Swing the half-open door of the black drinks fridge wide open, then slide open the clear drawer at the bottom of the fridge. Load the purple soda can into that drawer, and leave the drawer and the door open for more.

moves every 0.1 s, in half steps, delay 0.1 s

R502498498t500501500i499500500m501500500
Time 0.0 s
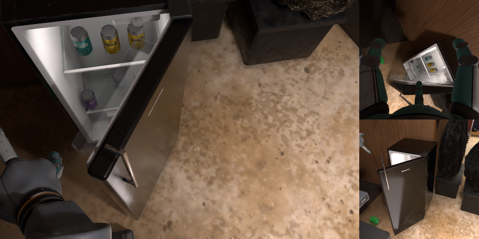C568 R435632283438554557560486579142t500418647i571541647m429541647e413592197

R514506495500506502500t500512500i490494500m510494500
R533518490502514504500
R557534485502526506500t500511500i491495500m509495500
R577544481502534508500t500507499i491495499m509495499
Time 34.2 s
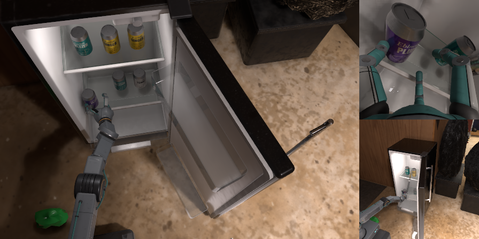C568 R419888423475544586596499529087t500424646i534520647m466520647e430817303

R494496500t500498500
R482498497t500501500
R474498496t500506501
R476498501t500506501
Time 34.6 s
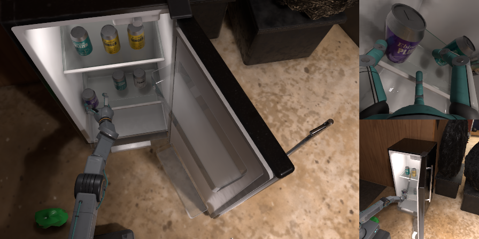C568 R417888423475544586596499528086t500425646i534520647m466520647e429817303

R484498507t500505501
R489498509
R493498510
R502498508
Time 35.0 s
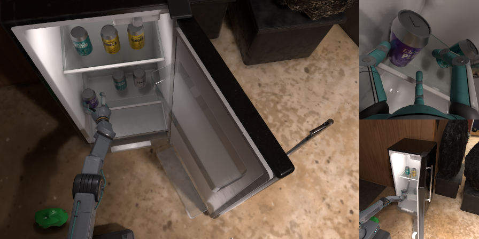C568 R415888424475544586596499528084t500428647i534520647m466520647e428819303

R510496507t500499500
R518496507t500497499
R522496505t500495499
R524498505t500495499
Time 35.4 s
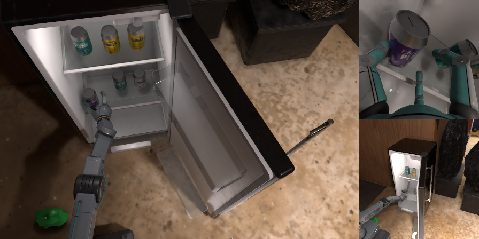C568 R417888425475544586596499529087t500424646i534520647m466520647e429821303

R522496503t500497500
R519490491t500502501
R513480477t500507503
R506464462500504500500t500512503
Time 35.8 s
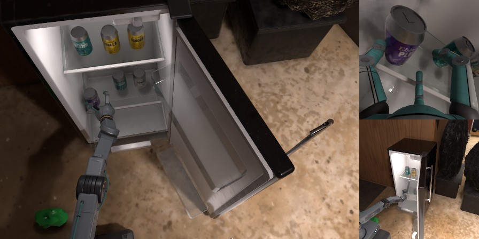C568 R420887425475544586596499529088t500422646i534520647m466520647e431819303

R501450456498510500500t500514502
R493442457498514500500t500506500
R490440463498514500500t500499499
R490448469498512500500t500495499
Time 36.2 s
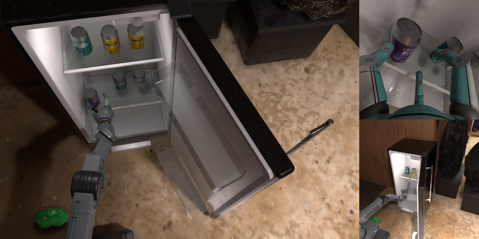C568 R419878418481544588598500522082t500432647i534520647m466520647e429801303

R491456475498510500500t500496499
R493470484498508500500
hold
R498492496
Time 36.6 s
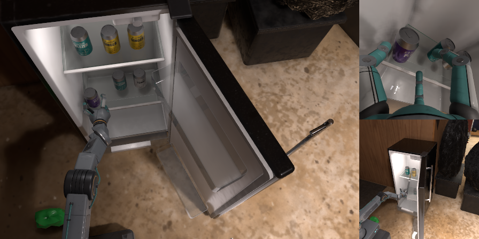C568 R419874415484545588598500518084t500429647i534520647m466520647e426793301

hold
hold
hold
R490504507
R479512517
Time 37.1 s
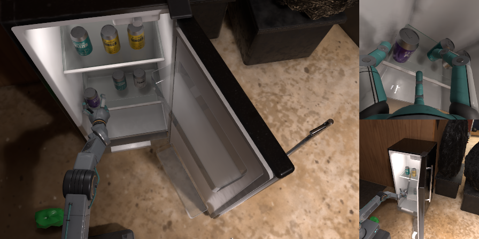C568 R418874415484545588598500518084t500429647i534520647m466520647e426793301

R476518525
R482518529
R490516533
R492516534
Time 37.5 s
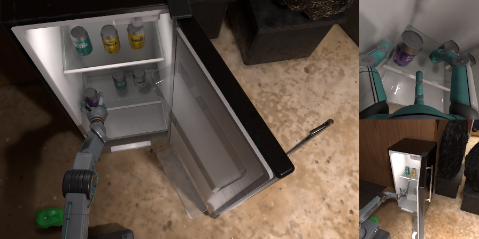C568 R415877421484545588598500518084t500429647i534520647m466520647e424800303

R494516536
R494516536
R494514534
R494514530
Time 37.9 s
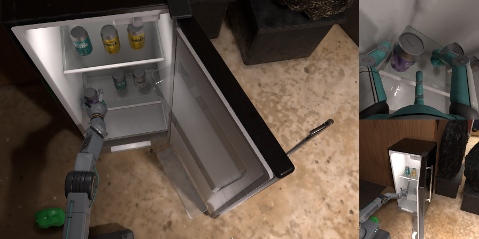C568 R414880426484545588598500518084t500429647i534520647m466520647e423810303

R496510526
R499510522
hold
hold
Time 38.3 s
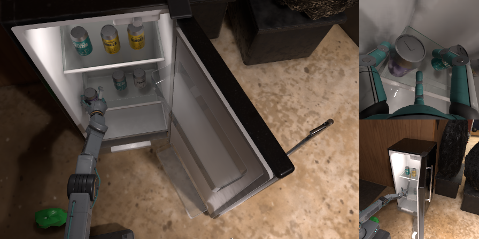C568 R413882430484545588598500518084t500429647i534520647m466520647e423820303

hold
hold
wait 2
Ri493496502m506496502
Rt500498500i494497502
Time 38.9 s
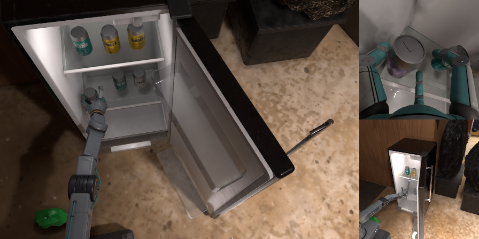C568 R413882430484545588598500518083t500429647i533519647m467519647e423820303

Rt500495499i494497502
Rt500496500i493496501m507496501
Rt500501500i492495500m508496500
Ri491495500m508495500
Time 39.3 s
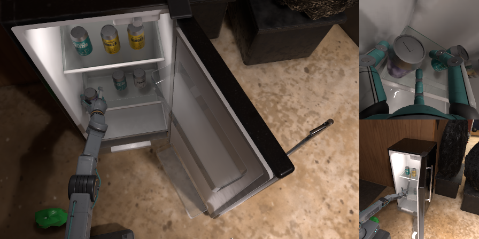C568 R413882430484545588598500518075t500425646i527516649m473515649e423820303

Rt500504500i491494499m509495499
Ri490494498m509495498
Ri490494497m510494498
Ri490494497m510494498
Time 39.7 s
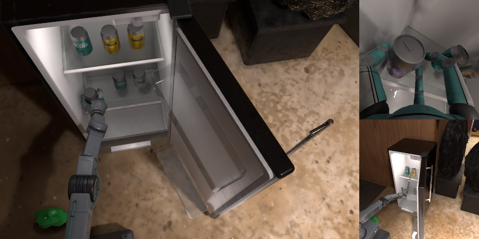C568 R413882430484545588598500518054t500429646i514508648m485509648e423820303

Ri490494497m509494498
Rt500497501i491495497m509493497
Rt500497501i490494496m509493496
Ri490493495
